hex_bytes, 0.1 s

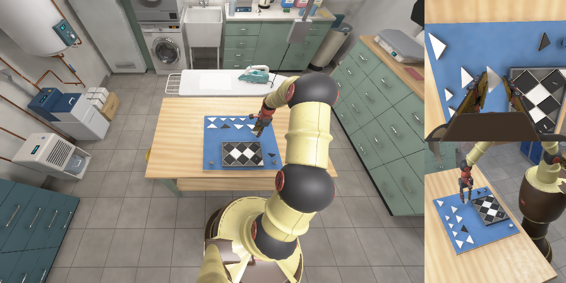R 313 846 580, 1 100 1, 3 1 -100, 38. Base. Camera 1809, 0 86 51, 100 0 0

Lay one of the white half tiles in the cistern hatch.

7348CC8107FB7F4827BEF800800800
